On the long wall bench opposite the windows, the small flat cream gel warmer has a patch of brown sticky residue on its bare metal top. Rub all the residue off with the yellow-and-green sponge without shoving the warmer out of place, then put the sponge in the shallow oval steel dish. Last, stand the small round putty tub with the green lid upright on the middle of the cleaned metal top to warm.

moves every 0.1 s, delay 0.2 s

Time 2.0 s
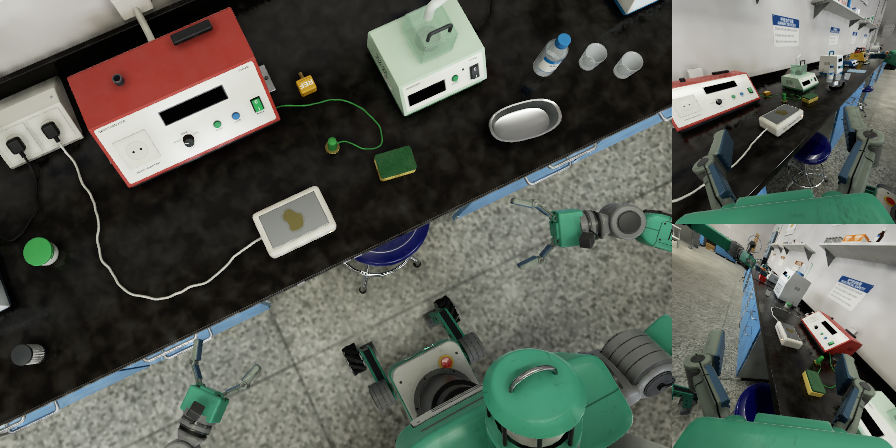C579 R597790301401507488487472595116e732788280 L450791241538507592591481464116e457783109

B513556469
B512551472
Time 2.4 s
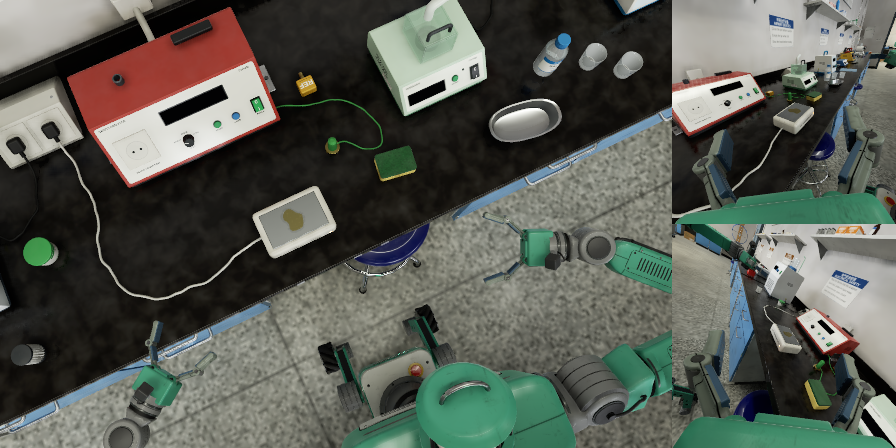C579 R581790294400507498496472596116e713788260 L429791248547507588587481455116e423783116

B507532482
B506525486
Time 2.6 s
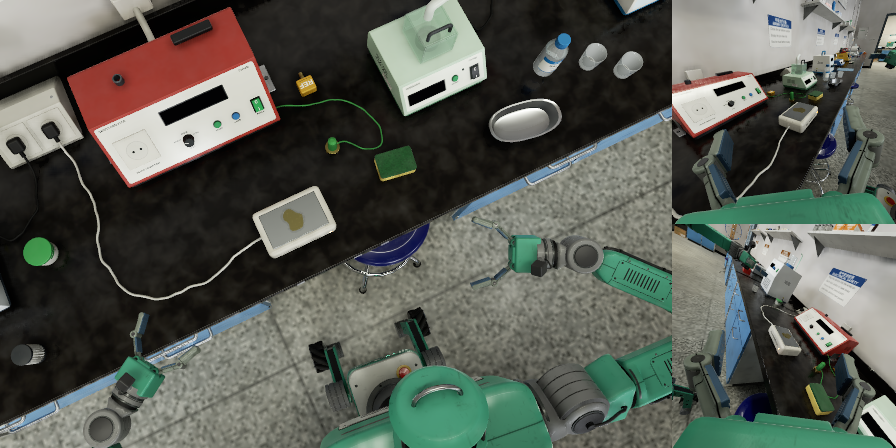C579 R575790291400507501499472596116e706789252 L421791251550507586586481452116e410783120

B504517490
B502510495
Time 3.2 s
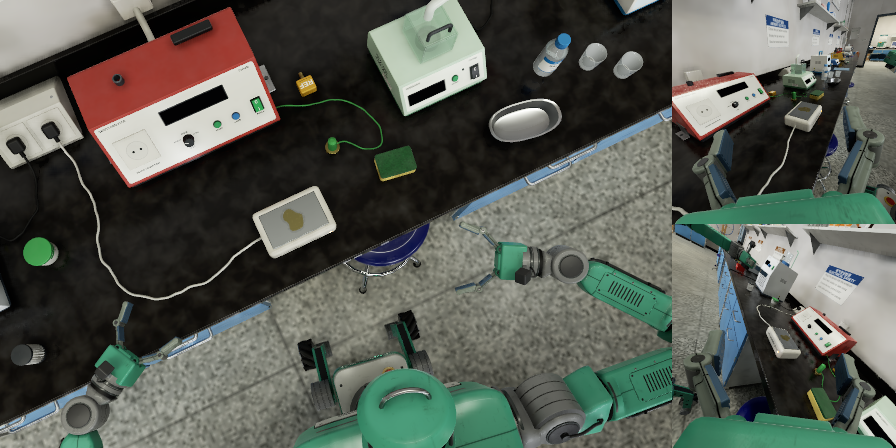C579 R569790289400507505503472596116e696789243 L414791255553507584584482449116e394783125

hold
R497501505499503499500
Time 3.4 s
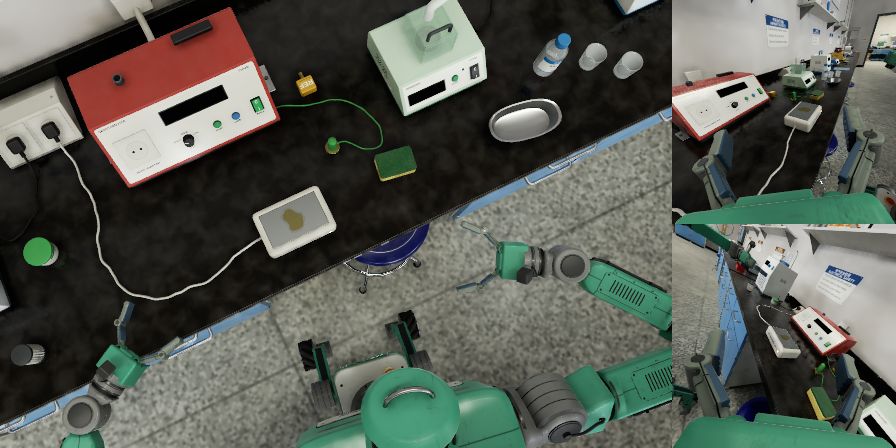C579 R570790290400507505503472596116e696789243 L414791255553507584584482449116e394783125

R494504513497507499500
R491507522495512498500
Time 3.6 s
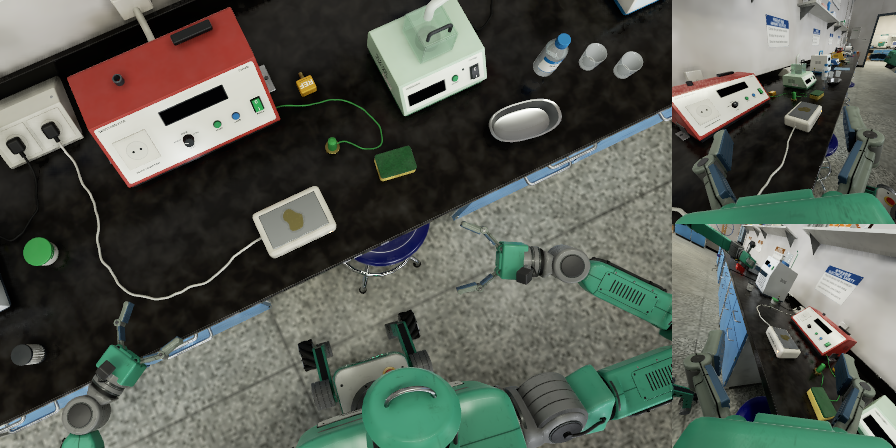C579 R569790290400507506503472596116e696788243 L414791255553507584584482449116e394783125

R490510527493515497500
R489511530492517497500
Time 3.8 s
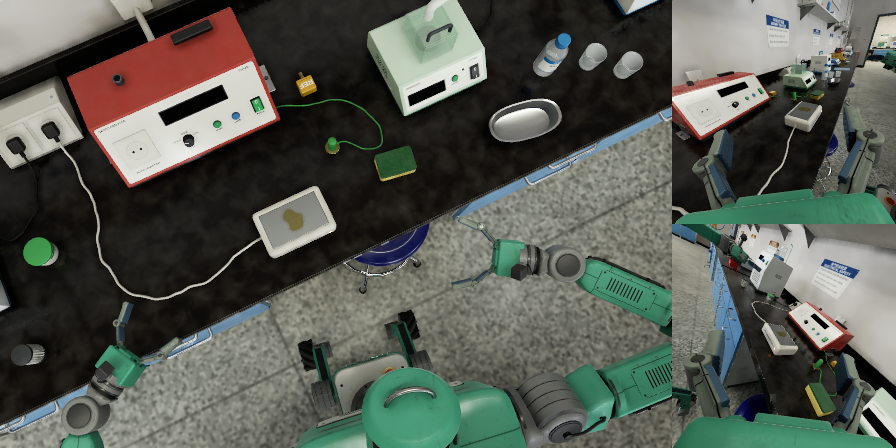C579 R567791293401508512509475596116e695786246 L414791255553507585584481449116e394783125

R488513532492518497500
R487514532492518496500
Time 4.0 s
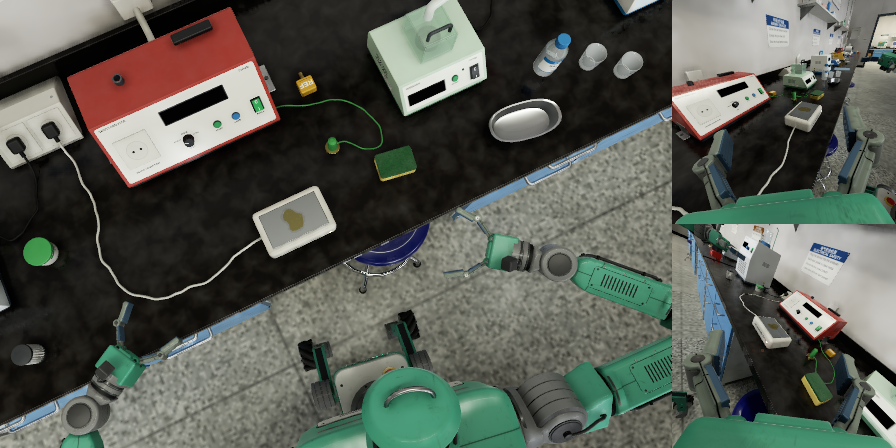C579 R565794300403512522519479596116e694781250 L414791255553507584584482449116e394783125

R488515531492518496500
R489515531493518496500
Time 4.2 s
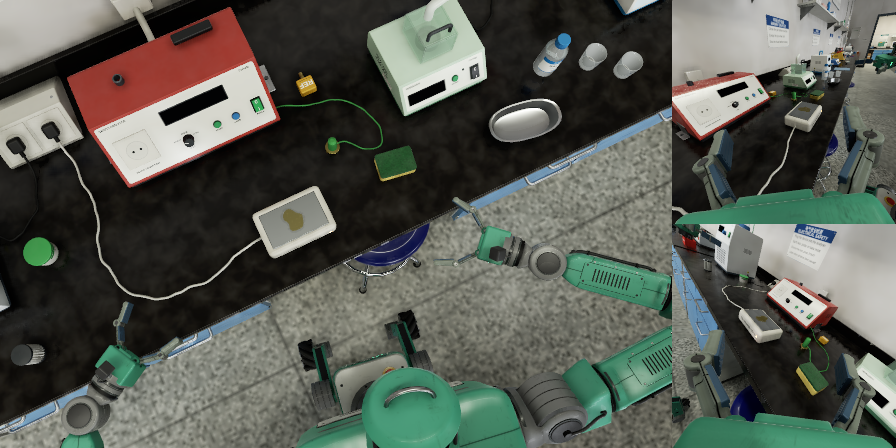C579 R562797306407516534531484594116e691774257 L414791255553507584584482449116e394783125

R489516530492518497500e465467539
R489517530492518497500
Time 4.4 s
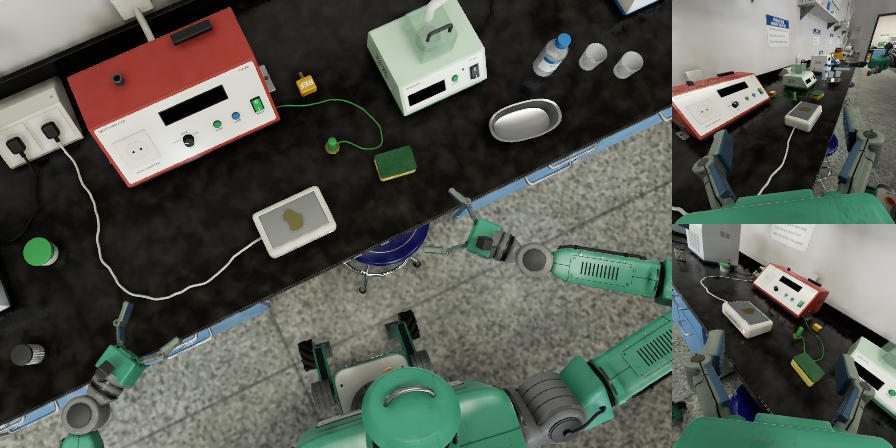C579 R559800313413521544543489590116e686766265 L414791255553507584584481449116e394783125

R489517530492518497500
R489517529492518496500
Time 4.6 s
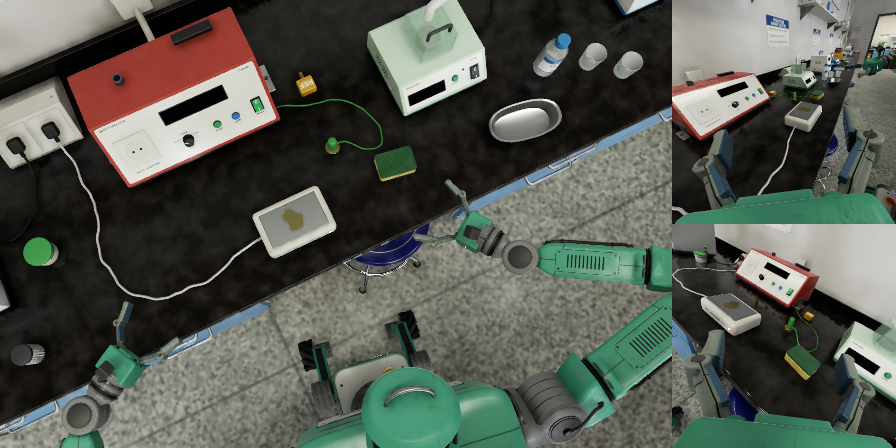C579 R556804320419526553553492584116e679760273 L414791255553507584584482449116e394783125

R490518528492517496500
R490519528492518496500
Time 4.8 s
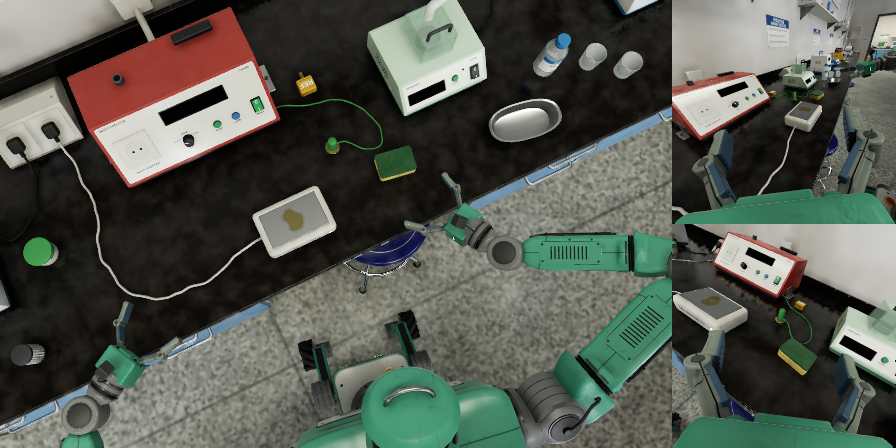C579 R554808326427531561563496577116e670754280 L414791255553507584584481449116e394783125

R490520528492518497500
R490520527493518497500
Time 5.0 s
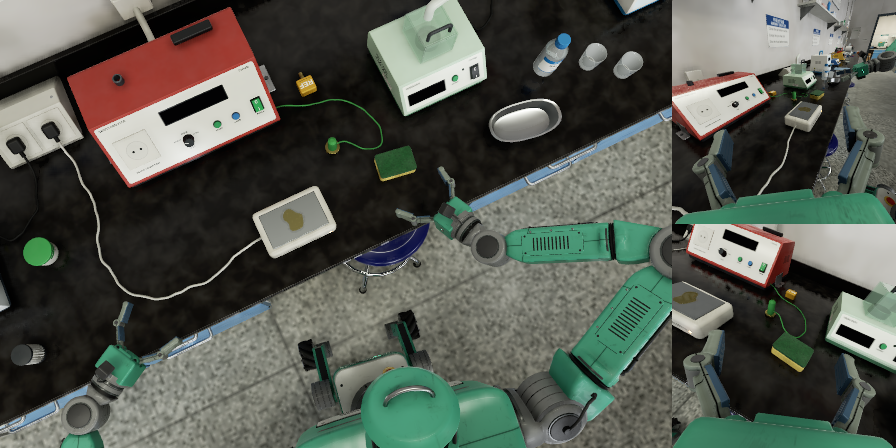C579 R551812332437537568572498569116e661750286 L414791255553507584584481449116e394783125

R491520526493517497500 L502498499
R491520525492517497500
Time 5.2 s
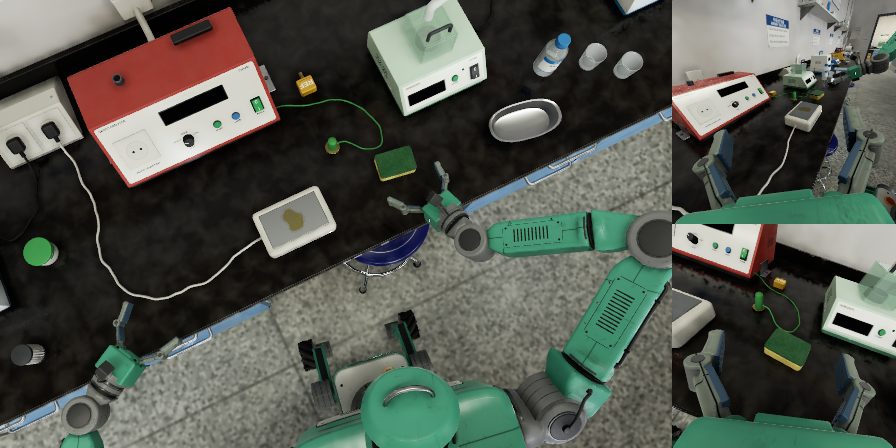C579 R548817338447542573581500559116e651748292 L414791255553507584584481449116e394783125

R492519524492516497500
R494515519494513497500
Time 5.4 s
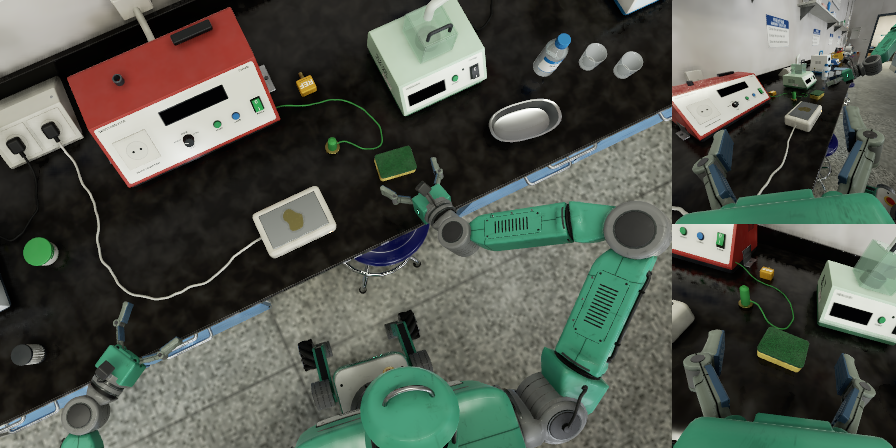C579 R546821344457548577587500548116e641747296 L414791255553507584584481449116e395783125

R496511513496510498500
R499505506498506499500
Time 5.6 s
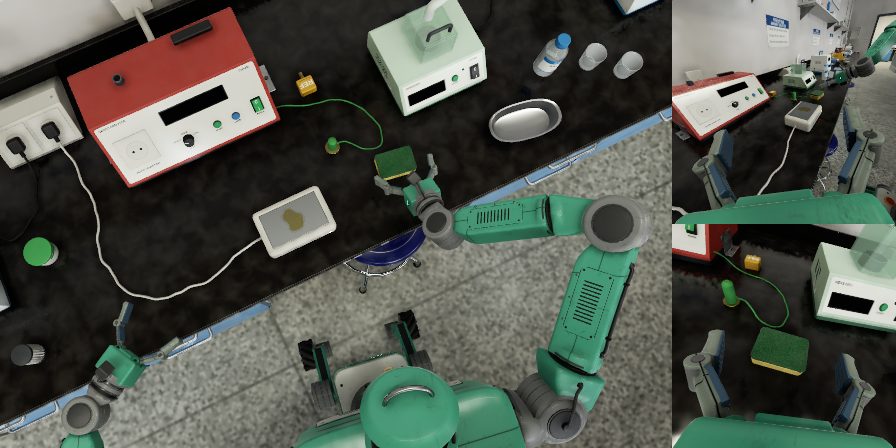C579 R544826349467553578592501538116e632747299 L414791255553507584584481449116e395783125

R500501502
hold
